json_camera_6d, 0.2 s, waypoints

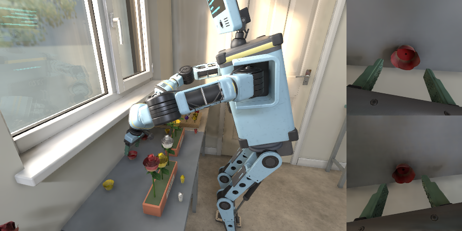R -186 103 1132, -30 86 42, -14 40 -91, 63. L -226 182 952, -29 81 51, -45 36 -82, 76. Base. Camera 590, -3 -92 -39
{"right": {"position": [-0.186, 0.103, 1.132], "rotation": [0.942, 0.334, -0.003, -0.143, 0.395, -0.907], "gripper": 0.063}, "left": {"position": [-0.226, 0.182, 0.952], "rotation": [0.846, 0.464, -0.264, -0.451, 0.358, -0.817], "gripper": 0.076}, "base": [0.000, 0.000, 0.000]}

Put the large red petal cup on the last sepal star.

{"right": {"position": [-0.187, 0.104, 1.133], "rotation": [0.940, 0.342, -0.004, -0.147, 0.393, -0.908], "gripper": 0.063}, "left": {"position": [-0.226, 0.183, 0.953], "rotation": [0.846, 0.464, -0.262, -0.450, 0.359, -0.818], "gripper": 0.076}, "base": [0.000, 0.000, 0.000]}
